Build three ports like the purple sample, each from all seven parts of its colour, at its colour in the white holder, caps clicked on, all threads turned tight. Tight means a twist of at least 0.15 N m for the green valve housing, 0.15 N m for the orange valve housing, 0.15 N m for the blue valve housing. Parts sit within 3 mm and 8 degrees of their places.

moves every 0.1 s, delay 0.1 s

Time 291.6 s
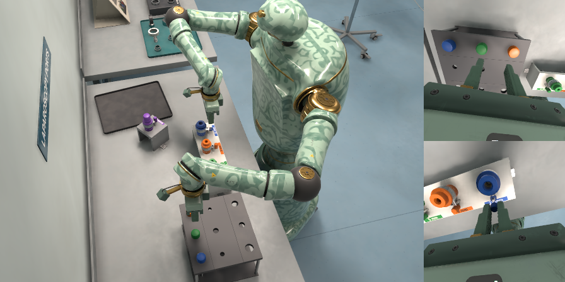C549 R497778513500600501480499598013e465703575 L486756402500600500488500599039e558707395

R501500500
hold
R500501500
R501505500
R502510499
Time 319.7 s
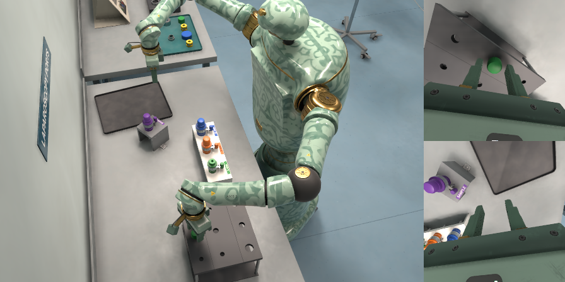C549 R440757555500600500480500598040e476693618 L486775393500600500440500580042e558708395

hold
hold
L501500500500500500483
hold
hold
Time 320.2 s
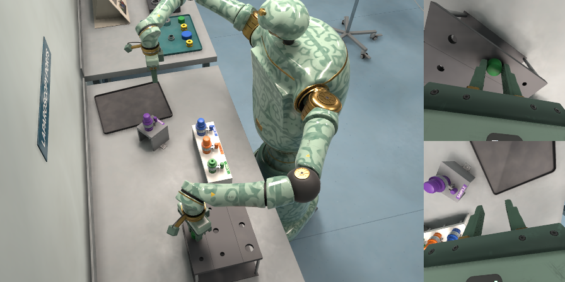C549 R440757555500600500480500598040e476693618 L486775393500600500440500580027e558709395

hold
L500497500
L500485500
L500471500
L501461500
L501456500
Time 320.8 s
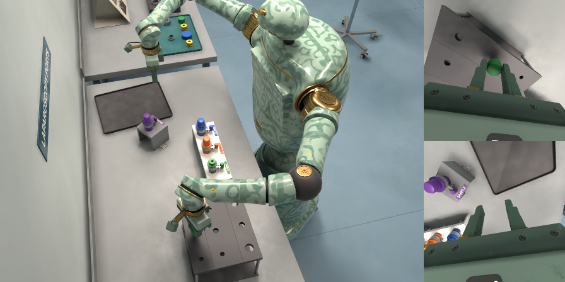C549 R440757555500600500480500598040e476693618 L486764393499600500440500580027e559704395

L500455500e500479503
L500455500e498477506
L500455501
L501457506
L505466522
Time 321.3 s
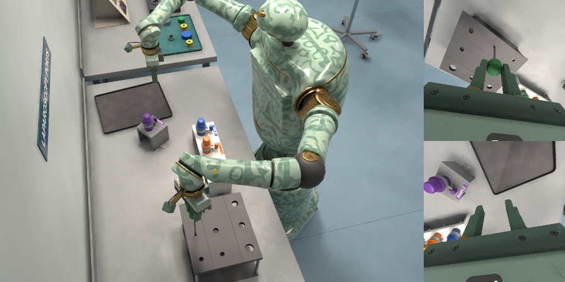C549 R440757555500600500480500598040e476694618 L486739394499600500441500580027e559693398

L509477540
L511487552
L512496560501500500500
L512500562e501487505
L513501563e494484509
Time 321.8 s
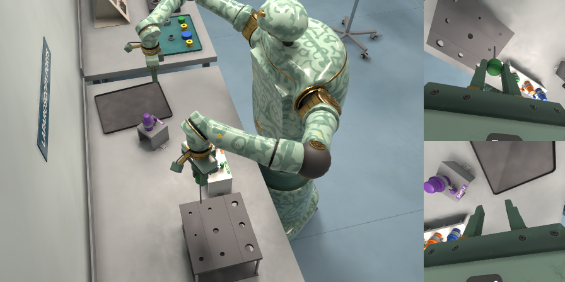C549 R440757555500600500480500598040e476694618 L491732423499600499441500581027e561685400

L513501563e491484511
L513501562
L512502562
L512503560
L510507548
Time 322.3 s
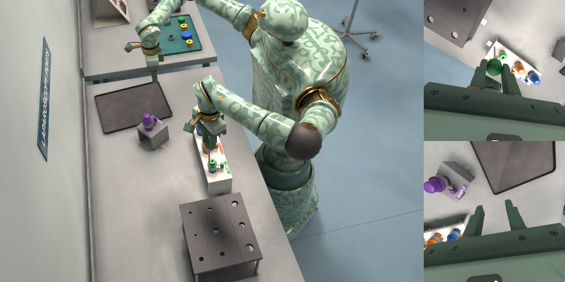C549 R440757555500600500480500598040e475694618 L497733456499600499441500580027e552677409

L508510534
L504507517
L501502506
hold
L501500500
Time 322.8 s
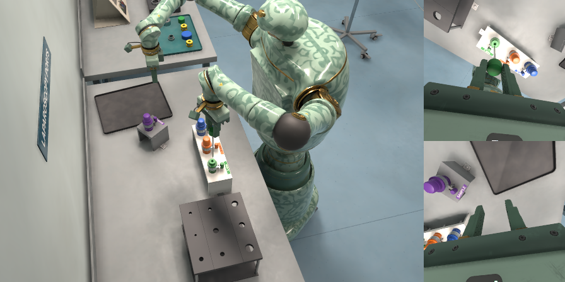C549 R440757555500600500480500598040e476694618 L499736466500600500441500580027e548675412

L501501500
L500507500
L499512499
L499513499
L500511500
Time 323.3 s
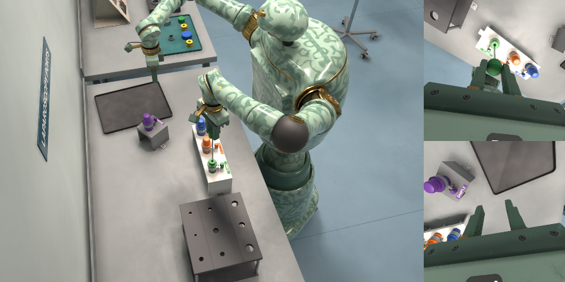C549 R440757555500600500480500598040e476694618 L499741465500600500441500581027e547678411

L500506501
hold
L501500500
Le502497500
hold
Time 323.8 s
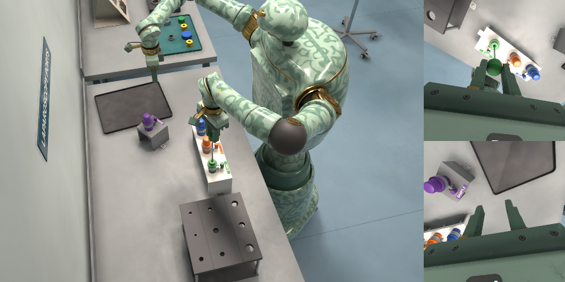C549 R440757555500600500480500598040e476694618 L499743465500600500441500580027e547678411

hold
L501510500
L501522500
L502529499
L502531499
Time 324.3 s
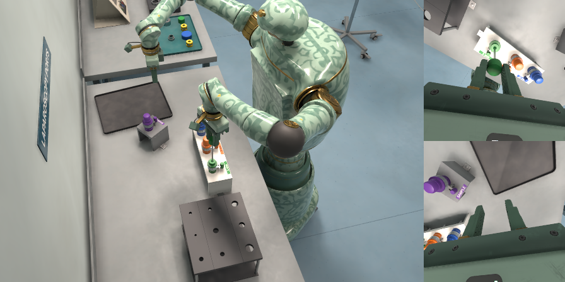C549 R440757555500600500480500598040e476694618 L499753465500600500441500580027e544683410

L502529500
L501524500
L501513500
hold
hold
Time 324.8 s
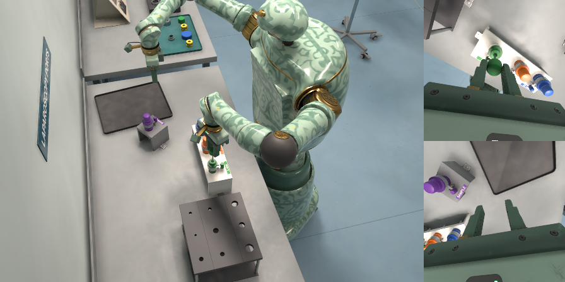C549 R440757555500600500480500598040e476694618 L499761465500600500441500580027e542689408

L500513501
L500527501
L500529500e492515500
L500523500e495511500
L501512501
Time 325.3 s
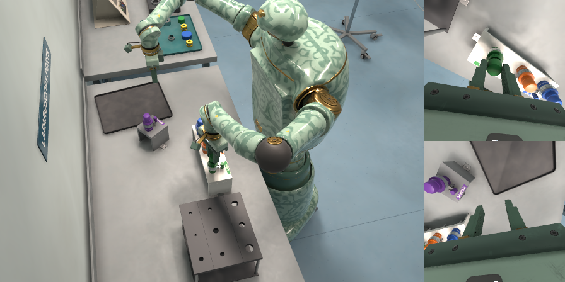C549 R440757555500600500480500598040e476694618 L499773465500600500440500580027e539695408

hold
L501500500
hold
L500500500501500500513
hold
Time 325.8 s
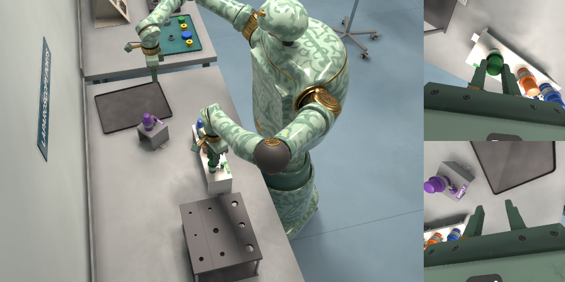C549 R440757555500600500480500598040e476694618 L499774465500600500441499580028e538696408

hold
hold
L501499500
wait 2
L500484499
L501466495
L505455482
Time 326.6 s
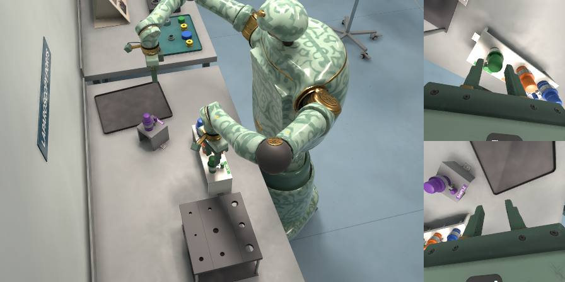C549 R440757555500600500480500598040e476694618 L499767464499600501440499580040e541692407

L508453470
L509462469
L507474474
L504486486
hold
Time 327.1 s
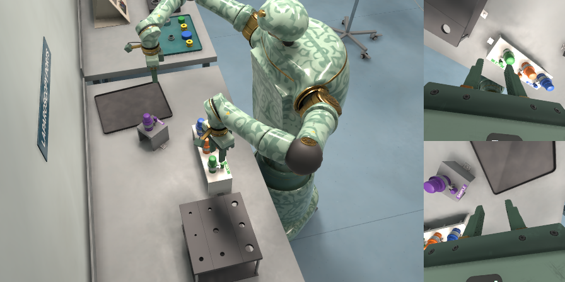C549 R440757555500600500480500598040e476694618 L503749451499600501441498580040e557686401

L500500500
L500500500
hold
hold
hold
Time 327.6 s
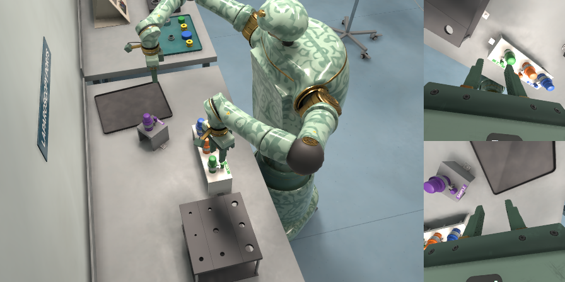C549 R440757555500600500480500598040e476694618 L503749451499600501441499580040e557686401

hold
hold
hold
hold
hold
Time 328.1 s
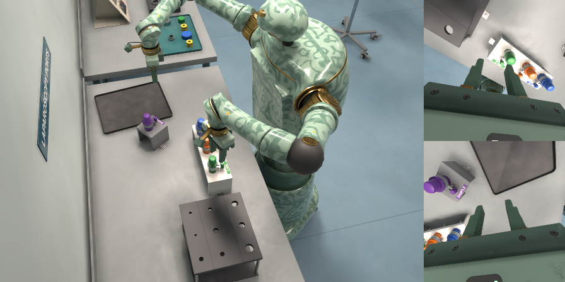C549 R440757555500600500480500598040e476694618 L503749451499600501441499580040e557686402

done
